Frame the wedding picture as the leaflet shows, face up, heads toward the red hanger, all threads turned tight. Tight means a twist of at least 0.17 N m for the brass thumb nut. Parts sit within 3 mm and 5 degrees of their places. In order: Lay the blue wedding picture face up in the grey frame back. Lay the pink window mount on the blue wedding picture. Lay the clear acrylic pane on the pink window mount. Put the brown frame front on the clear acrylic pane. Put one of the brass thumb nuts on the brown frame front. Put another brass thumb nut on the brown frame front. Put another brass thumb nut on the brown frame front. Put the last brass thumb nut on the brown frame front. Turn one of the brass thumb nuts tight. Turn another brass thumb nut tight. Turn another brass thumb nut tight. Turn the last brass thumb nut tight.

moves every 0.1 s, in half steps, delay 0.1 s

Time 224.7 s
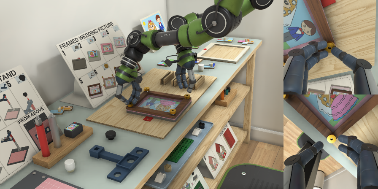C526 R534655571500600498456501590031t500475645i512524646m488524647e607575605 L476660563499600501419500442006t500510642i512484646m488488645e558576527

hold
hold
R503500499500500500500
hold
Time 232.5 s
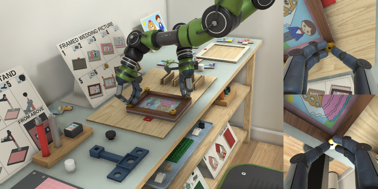C526 R534661571500600500495500600006t500491641i512512645m488516645e613576606 L476660563499600501418500442006t500510642i512484646m488488645e558576527

R506506500500568500500
R508508501500570500500
R508508501500552500500
R509508499500530500500t500513494i500490495m500484494
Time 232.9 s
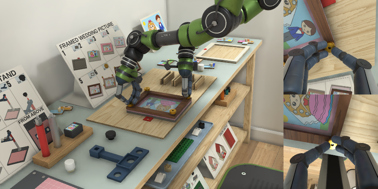C526 R533660571500600500531501595005t500491641i512509645m488517645e619577607 L476660563500600501418500442006t500510642i512484646m488488645e558576527

hold
hold
Rt500514494i500490495m500482494
Rt500515493
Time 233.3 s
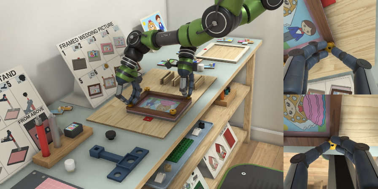C526 R533660571499600500539501592004t500491641i512508645m488517645e620578608 L476660563500600501418500442006t500510642i512484646m488488645e558576527

R509506499t500512494i500492495m500484494
R504502499t500502499i500501499m500492498
R502498501500500500500t500489503i500511501m500503500
Rt500485504i500515502m500506501
R504490499t500483504i500517503m500508502
R505474497500500500500t500490502i500509502m500508502
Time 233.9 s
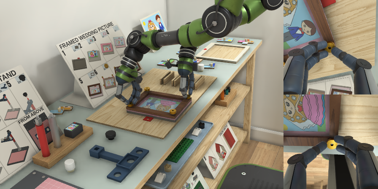C526 R533660571499600500539501592021t500481644i512518646m488520646e620578608 L476660563499600501418500442006t500510642i512484646m488488645e558576527

R508458496500488500500t500497501m500503501
R505446497500464500500
R504450499500436500500t500501500i500499500m500499500
R503462499497412501500
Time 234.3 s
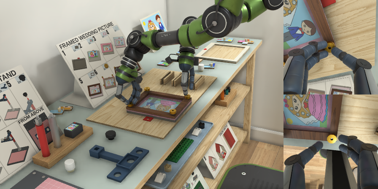C526 R534652571499600499524501597032t500475646i512524647m488525647e621578608 L476660563499600501418500442006t500510642i512484646m488488645e558576527

R503484499497402501500
R503508497498400499500
R503526499501412498500
R504534499503430499500
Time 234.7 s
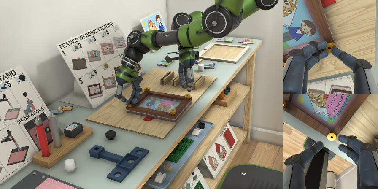C526 R535652571499600498470501595031t500475646i512523647m488524647e612576606 L476660563500600501418500442006t500510642i512484646m488488645e558576527

R504530501503452499500
R504520499503474499500
hold
hold
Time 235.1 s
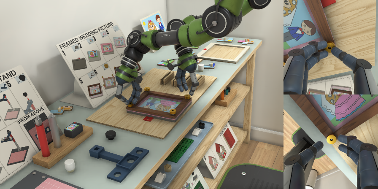C526 R535656571500600499451501587031t500475646i512523647m488524647e607575605 L476660563500600501418500442006t500510642i512484646m488488645e558576527

hold
hold
R500510500
R500520500502500501500
R500526500
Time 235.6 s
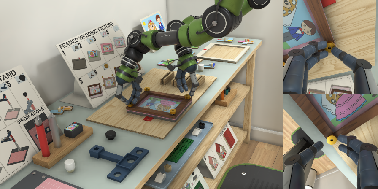C526 R535658571500600500450500587031t500475646i512523647m488524647e606575605 L476660563500600501418500442006t500510642i512484646m488488645e558576527

R501524498
R501518498
hold
hold
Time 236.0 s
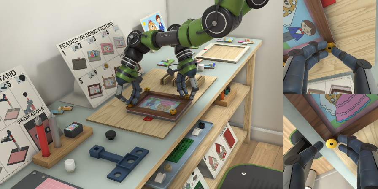C526 R535661571500600500450500587031t500475646i512523647m488524647e604574604 L476660563500600501418500442006t500510642i512484646m488488645e558576527

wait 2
R503500499t500509500i500491500m500491500
Rt500513500i500487500m500487500
R503500499499500502500t500507500i500494500m500494500
R503500499t500507498i500494498m500494498
